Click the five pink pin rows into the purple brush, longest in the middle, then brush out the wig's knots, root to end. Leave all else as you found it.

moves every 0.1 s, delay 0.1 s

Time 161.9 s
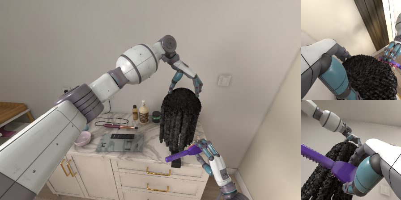C528 R561631362463511592496401510053t520520653i531593655m506594654e639628217 L545573403498600500401498513119t520514651i531374655m505369654e440556344 E506529

R497444500505502502500e501499499 L498510502i498514503
R497446500505502502500t506548485e500501501
R497445500505502502500e498503502 Lt505495501
R496448503504502502500e495505506
R493464514503501502500e489511516
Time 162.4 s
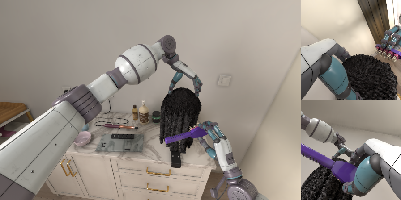C528 R559601362467502594499400502053t521520653i531593655m506594654e640627217 L545573403499600500401499510119t521514651i530373654m505369654e438556344 E506529

R490484526 Lt505495502
R491497527
R493500520 Lt505494502
R497502510
Lt504494501
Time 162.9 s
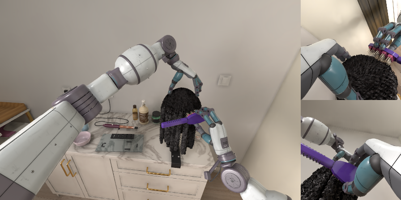C528 R556591370467499595501400499053t521520653i531593655m506594654e634633226 L545573403499600500401499510119t522515651i530374655m505369654e438556344 E506529

hold
R499502504500500500500 L498510503499499500500
hold
Lt504494502
hold
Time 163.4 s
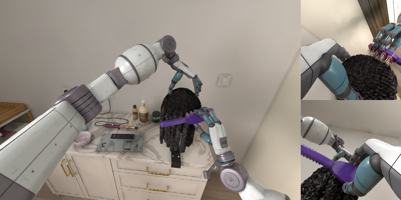C528 R556591371468499595501400499053t521519653i531593655m506593654e633633226 L545573404499600500400499509119t522514651i529373654m505369654e438556344 E506529

Lt503493502i500514503
R499502503501500501500 Lt503493502
R501504501502499502500
R501508500504499503500 Lt503494501i500514503
R501514500506500503500 Li500514503
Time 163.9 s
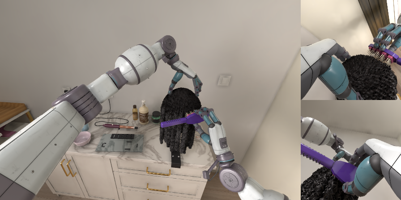C528 R556591371467497594502400497053t521519653i531593655m506593654e634633227 L545573404499600500400499509119t522514651i529374654m505369654e438556344 E506529

R500518501507500503500
R500519502508500503500 L498509502t502495501
R499516503509500503500
R498515503508500503500 Lt502495501
R498514504508500503500
